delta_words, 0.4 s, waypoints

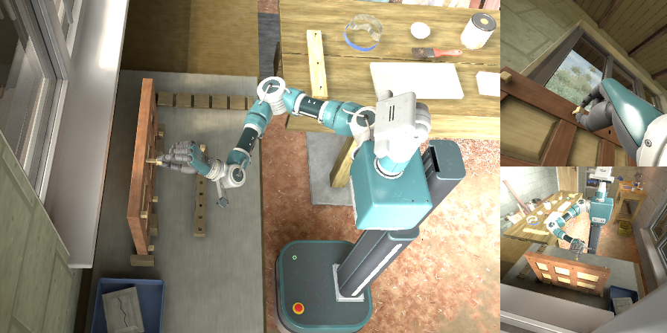R -117 1302 750, -100 1 -3, -2 -100 5, 3, tips 15 33 124, 16 57 125, 6 44 68, -9 40 60, -19 35 59. Base. Camera 1615, 8 86 50, 100 -10 0

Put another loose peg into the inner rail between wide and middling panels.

R left 3 near 1 tipaway 0 close 3t504527489i506471486m500500500r500500500l501500500 B499500500
